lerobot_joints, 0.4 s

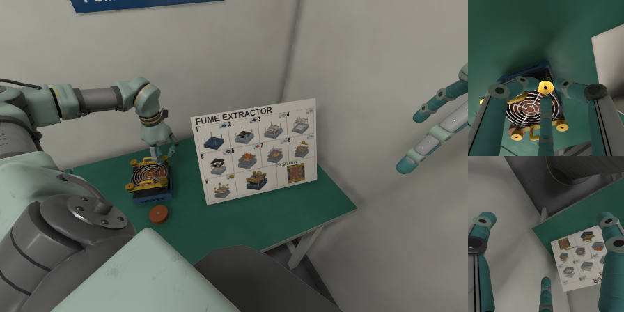R joints 117 20 -85 92 -110 129 120, 448 -56 433, 0 0 -100, 0 100 0, 142, tips 0 -82 147, 71 41 147, -71 41 147. L joints 30 90 -46 100 -119 89 -45, 343 563 109, 0 0 -100, 87 -50 0, 25, tips 0 21 147, 17 -10 146, -18 -10 146. Torso joints 390. Base. Head 38 46. Camera 89 52 645, 54 43 -72, 62 -79 0
{"right_j1.pos": 116.8, "right_j2.pos": 19.9, "right_j3.pos": -84.6, "right_j4.pos": 92.0, "right_j5.pos": -110.0, "right_j6.pos": 128.9, "right_j7.pos": 120.2, "right_grip.pos": 100, "right_thumb_x.pos": 0.0, "right_thumb_y.pos": -81.8, "right_thumb_z.pos": 146.7, "right_index_x.pos": 70.7, "right_index_y.pos": 40.8, "right_index_z.pos": 146.7, "right_middle_x.pos": -70.7, "right_middle_y.pos": 40.8, "right_middle_z.pos": 146.7, "left_j1.pos": 30.2, "left_j2.pos": 89.6, "left_j3.pos": -45.9, "left_j4.pos": 100.0, "left_j5.pos": -119.2, "left_j6.pos": 88.5, "left_j7.pos": -45.2, "left_grip.pos": 17, "left_thumb_x.pos": 0.0, "left_thumb_y.pos": 20.6, "left_thumb_z.pos": 146.6, "left_index_x.pos": 17.2, "left_index_y.pos": -10.1, "left_index_z.pos": 146.1, "left_middle_x.pos": -18.0, "left_middle_y.pos": -10.1, "left_middle_z.pos": 146.5, "t1.pos": 389.5, "forward.pos": 0.0, "left.pos": 0.0, "turn_left.pos": 0.0, "pan.pos": 38.0, "tilt.pos": 46.1}

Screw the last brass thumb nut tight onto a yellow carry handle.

{"right_j1.pos": 116.8, "right_j2.pos": 19.9, "right_j3.pos": -84.6, "right_j4.pos": 92.0, "right_j5.pos": -110.0, "right_j6.pos": 128.9, "right_j7.pos": 120.2, "right_grip.pos": 100, "right_thumb_x.pos": 0.0, "right_thumb_y.pos": -81.8, "right_thumb_z.pos": 146.7, "right_index_x.pos": 70.7, "right_index_y.pos": 40.8, "right_index_z.pos": 146.8, "right_middle_x.pos": -70.7, "right_middle_y.pos": 40.8, "right_middle_z.pos": 146.8, "left_j1.pos": 29.0, "left_j2.pos": 89.6, "left_j3.pos": -44.8, "left_j4.pos": 100.1, "left_j5.pos": -119.1, "left_j6.pos": 88.4, "left_j7.pos": 16.9, "left_grip.pos": 17, "left_thumb_x.pos": 0.0, "left_thumb_y.pos": 20.8, "left_thumb_z.pos": 146.6, "left_index_x.pos": 17.5, "left_index_y.pos": -10.1, "left_index_z.pos": 146.0, "left_middle_x.pos": -17.5, "left_middle_y.pos": -10.4, "left_middle_z.pos": 146.5, "t1.pos": 389.5, "forward.pos": 0.3, "left.pos": 0.1, "turn_left.pos": 0.0, "pan.pos": 38.0, "tilt.pos": 46.1}
